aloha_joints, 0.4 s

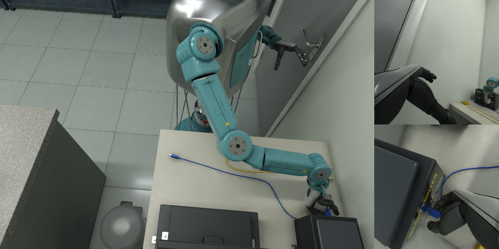R joints 58 31 -66 64 35 -59 -154, 667 -296 54, 93 4 -37, -34 -28 -90, 34, tips 15 30 124, 21 77 126, 4 81 125. L joints -46 6 15 128 123 -37 -56, 279 192 132, 52 -80 -30, -80 -32 -51, 96, tips 15 12 123, 21 -106 124, 4 -106 125. Torso joints 434. Base. Camera 312 -715 936, -26 42 -87, 83 56 3
[-0.795, 0.099, 0.256, 2.236, 2.147, -0.641, -0.976, 1.00, 0.015, 0.012, 0.123, 0.021, -0.106, 0.124, 0.004, -0.106, 0.125, 1.019, 0.534, -1.150, 1.118, 0.614, -1.027, -2.683, 0.35, 0.015, 0.030, 0.124, 0.021, 0.077, 0.126, 0.004, 0.081, 0.125, 0.434, 0.000, 0.000, 0.000]

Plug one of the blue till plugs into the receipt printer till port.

[-0.795, 0.099, 0.256, 2.236, 2.147, -0.641, -0.976, 1.00, 0.015, 0.012, 0.123, 0.021, -0.106, 0.124, 0.004, -0.106, 0.125, 1.044, 0.534, -1.116, 1.073, 0.755, -1.054, -2.780, 0.35, 0.015, 0.030, 0.124, 0.021, 0.076, 0.126, 0.003, 0.081, 0.125, 0.434, 0.000, 0.000, 0.000]
